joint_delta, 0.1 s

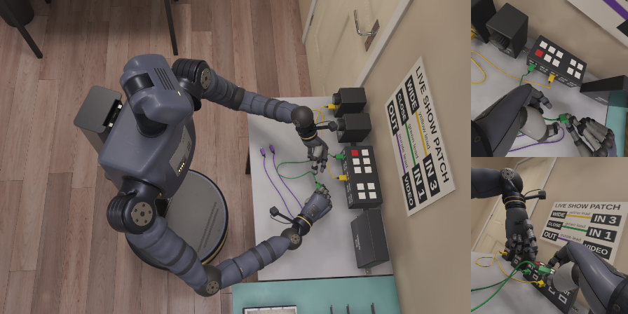R joints 45 18 -67 71 -24 23 85, 574 120 925, 14 79 -60, 40 51 77, 0, tips 15 36 124, 16 58 125, 7 45 63, -10 43 56, -22 42 50. L joints 18 24 -9 113 36 -89 103, 550 178 949, 27 -80 -54, -47 -60 65, 19, tips 15 -23 124, 16 -70 125, 6 -44 74, -10 -40 66, -21 -39 59. Torso joints 735. Base. Camera 388 -413 2322, -9 37 -93, 95 31 3

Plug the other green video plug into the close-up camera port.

R500500500500500500500499t502516494i503485494m500499500r500499500l501500500 L490485499487499531493500t500499500i499500499m500500500r500500500l499500500 B500500500
